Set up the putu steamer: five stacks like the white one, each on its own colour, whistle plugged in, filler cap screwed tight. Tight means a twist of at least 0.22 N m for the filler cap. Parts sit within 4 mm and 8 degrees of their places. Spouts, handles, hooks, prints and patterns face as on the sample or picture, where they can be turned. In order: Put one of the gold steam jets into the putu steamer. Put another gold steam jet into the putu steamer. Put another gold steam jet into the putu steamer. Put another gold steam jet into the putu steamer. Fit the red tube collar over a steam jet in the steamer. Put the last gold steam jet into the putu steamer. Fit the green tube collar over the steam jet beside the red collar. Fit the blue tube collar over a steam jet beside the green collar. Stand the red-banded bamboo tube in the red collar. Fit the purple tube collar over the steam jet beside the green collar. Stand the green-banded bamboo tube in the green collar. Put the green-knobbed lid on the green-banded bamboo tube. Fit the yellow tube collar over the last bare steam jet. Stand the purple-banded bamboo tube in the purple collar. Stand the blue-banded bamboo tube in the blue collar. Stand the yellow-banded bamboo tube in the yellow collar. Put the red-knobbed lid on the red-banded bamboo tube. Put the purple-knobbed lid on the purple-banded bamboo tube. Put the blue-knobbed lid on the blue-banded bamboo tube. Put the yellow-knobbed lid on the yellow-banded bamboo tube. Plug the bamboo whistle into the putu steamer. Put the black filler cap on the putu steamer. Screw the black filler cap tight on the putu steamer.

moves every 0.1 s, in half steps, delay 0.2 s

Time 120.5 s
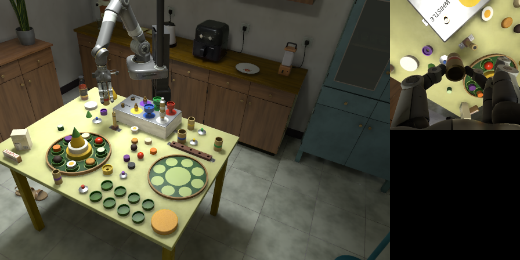C537 R373760678502600494536494407039t500468676i530602674m500530678r470595676e388631758

R598468509
R598468509
R600468508
R601472510
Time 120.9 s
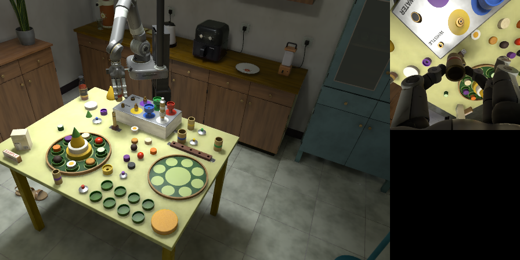C537 R395753680501600494537494407039t500468676i530602674m500530678r470595676e400627764

R601474510
R600474508
R600476508
R601480510501498497500
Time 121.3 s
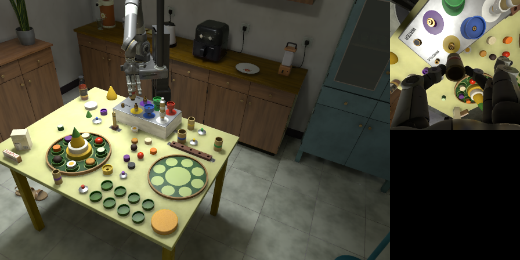C537 R415747682501600494537494407039t500468676i530602674m500530678r470595676e408625769

R603484509
R603488509
R604494508
R604500508
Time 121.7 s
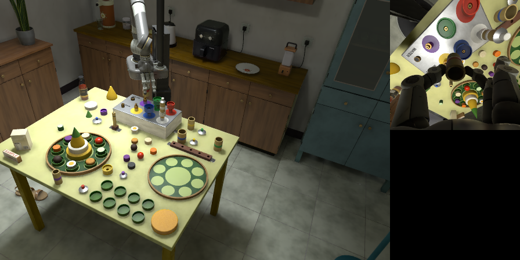C537 R440742684502600494537494407039t500468676i530602674m500530678r470595676e412625771

R603506509500498500500
R598518509
R593528507
R575538506
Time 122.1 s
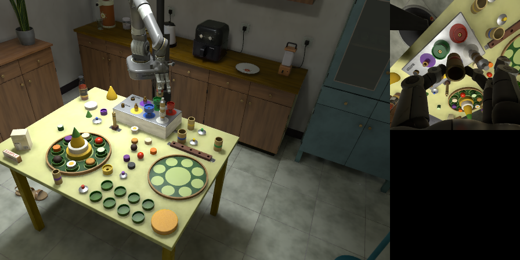C537 R463743686501600494538494408038t500468676i530602674m500530678r470595676e414626764

R553542505
R528540503
R512530501
R503516501
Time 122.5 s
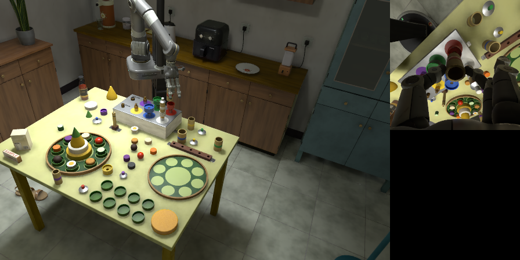C537 R478752687501600495538495408038t500468676i530602674m500530678r470595676e416630751

hold
hold
hold
R501510502
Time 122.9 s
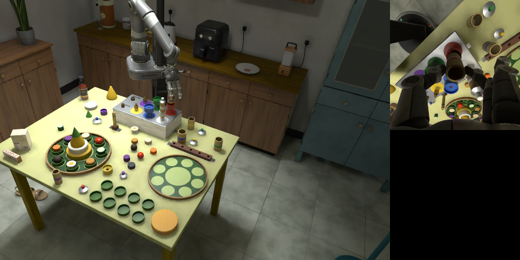C537 R479755687502600494538494408038t500468676i530602674m500530678r470595676e417632748

R501518502
R500518500
R500514500
R498512501
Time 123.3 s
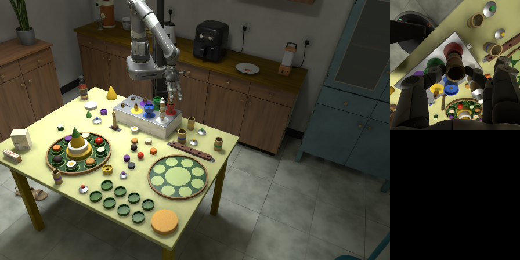C537 R479757688502600494538494408038t500468676i530602674m500530678r470595676e417632747

R500512500
R500514500
R501514502
R501508502
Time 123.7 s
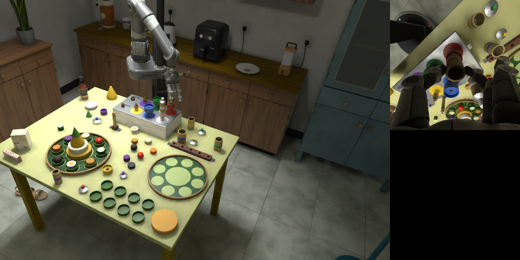C537 R479760688502600494538494408038t500468676i530602674m500530678r470595676e418633745

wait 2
Rt500506498i500505497m500490497
R501500502t500502499i500502499m500496499
R501498502t500499500i500501500m500501500
R500496500t500498500i500499500m500502500
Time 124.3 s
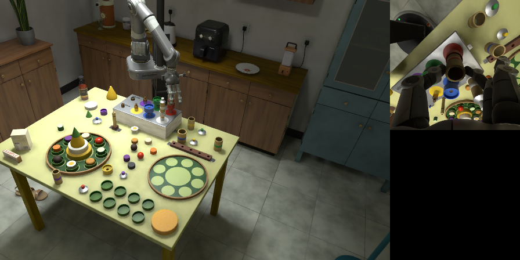C537 R479762688502600494538494408038t500468676i530602674m500530678r470595676e418634744

R498486501t500497500m500503500
R498474501t500496500i500498502m500504500
R501456502t500492500i500510494m500507500r500514492
R500440500i500516489r500517491
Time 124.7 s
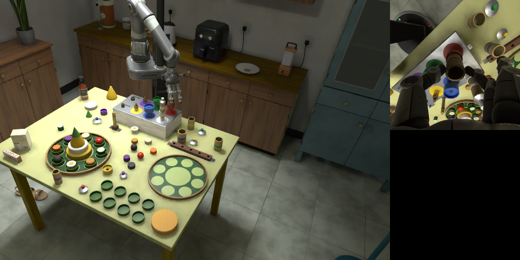C537 R479760688502600494538494408043t500466676i530601674m500533678r470595676e418633745

R500430500i500517488r500517490
R501430502i500513490r500516489
R500444500i500509492r500512490
R500462500i500505495r500509492
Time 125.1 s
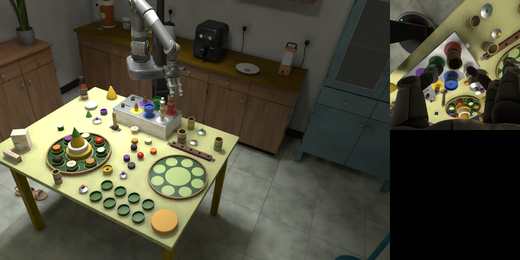C537 R479748688502600494538494408056t500459676i530615665m500539678r470611668e417630752

R500480500i500504497r500504496
Rr500503497
Rr500503497
hold
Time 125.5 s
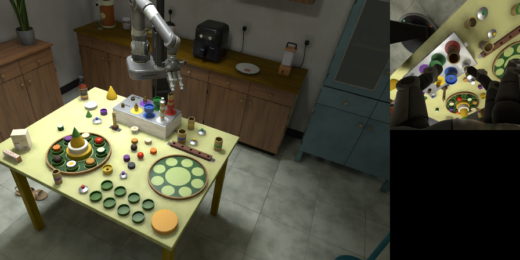C537 R479739688502600494538494408058t500459676i530620661m500539678r470619662e417628758

Rr500503497
Rr500503497
Rr500504496 B498500496
B492500486
